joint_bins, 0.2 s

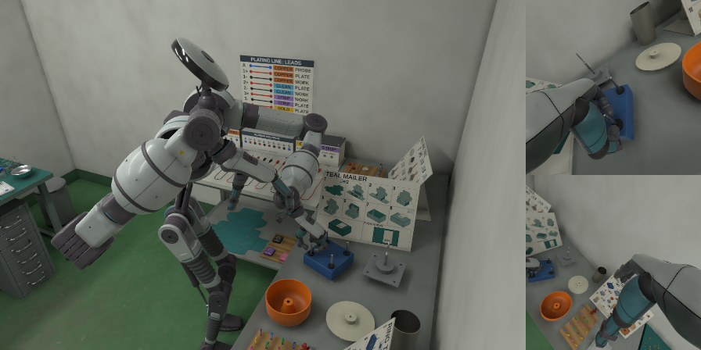R joints 123 111 -63 123 100 -92 14, 348 -579 574, 1 0 -100, 100 0 1, 119, tips 21 -14 152, 30 130 154, 6 130 155. L joints 93 13 -110 117 30 -81 101, 501 -178 75, 0 0 -100, -97 26 0, 11, tips 25 -35 134, 27 -78 136, 9 -55 79. Torso joints 524. Base. Camera 460 -1360 1127, -11 86 -51, 99 11 -3

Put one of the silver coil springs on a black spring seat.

128 128 128 128 128 128 128 255 128 128 128 128 128 128 128 128 128 138 129 134 136 140 123 127 32 128 127 127 127 126 127 128 128 135 128 128 128 128
